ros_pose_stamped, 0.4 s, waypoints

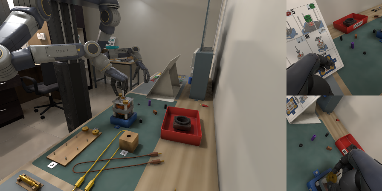R 379 -28 933, 0 0 -100, 72 69 0, 8, tips 14 31 124, 15 63 125, 6 45 62, -10 43 56, -22 42 51. L 242 306 903, 1 -42 -91, -100 -2 0, 95, tips 15 8 124, 21 -101 126, 4 -102 125, -13 -102 121, -28 -100 105. Base. Camera 855 -502 1202, -53 75 -39, 81 59 2
right_pose: {position: {x: 0.3794, y: -0.0283, z: 0.9331}, orientation: {x: 0.394, y: 0.919, z: 0.001, w: 0.001}}
right_gripper: {position: 0.0079}
right_thumb: {thumb_x: 0.0140, thumb_y: 0.0312, thumb_z: 0.1240}
right_index: {index_x: 0.0154, index_y: 0.0633, index_z: 0.1249}
right_middle: {middle_x: 0.0064, middle_y: 0.0450, middle_z: 0.0624}
right_ring: {ring_x: -0.0100, ring_y: 0.0431, ring_z: 0.0557}
right_little: {little_x: -0.0219, little_y: 0.0419, little_z: 0.0510}
left_pose: {position: {x: 0.2421, y: 0.3059, z: 0.9030}, orientation: {x: 0.697, y: -0.684, z: 0.157, w: 0.151}}
left_gripper: {position: 0.0951}
left_thumb: {thumb_x: 0.0151, thumb_y: 0.0083, thumb_z: 0.1242}
left_index: {index_x: 0.0206, index_y: -0.1015, index_z: 0.1255}
left_middle: {middle_x: 0.0035, middle_y: -0.1022, middle_z: 0.1252}
left_ring: {ring_x: -0.0130, ring_y: -0.1022, ring_z: 0.1215}
left_little: {little_x: -0.0278, little_y: -0.1000, little_z: 0.1047}
base: {forward: 0.0000, left: 0.0000, turn_left: 0.000}

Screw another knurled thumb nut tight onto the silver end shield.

right_pose: {position: {x: 0.3779, y: -0.0279, z: 0.9333}, orientation: {x: 0.282, y: 0.959, z: -0.003, w: -0.001}}
right_gripper: {position: 0.0091}
right_thumb: {thumb_x: 0.0140, thumb_y: 0.0295, thumb_z: 0.1241}
right_index: {index_x: 0.0153, index_y: 0.0652, index_z: 0.1251}
right_ring: {ring_x: -0.0101, ring_y: 0.0434, ring_z: 0.0554}
right_little: {little_x: -0.0212, little_y: 0.0412, little_z: 0.0510}
left_pose: {position: {x: 0.2422, y: 0.3059, z: 0.9030}, orientation: {x: 0.697, y: -0.684, z: 0.157, w: 0.151}}
left_thumb: {thumb_x: 0.0151, thumb_y: 0.0081, thumb_z: 0.1242}
left_middle: {middle_x: 0.0035, middle_y: -0.1024, middle_z: 0.1252}
left_ring: {ring_x: -0.0130, ring_y: -0.1024, ring_z: 0.1214}
left_little: {little_x: -0.0281, little_y: -0.1010, little_z: 0.1044}
base: {forward: -0.0001, left: 0.0000, turn_left: 0.000}
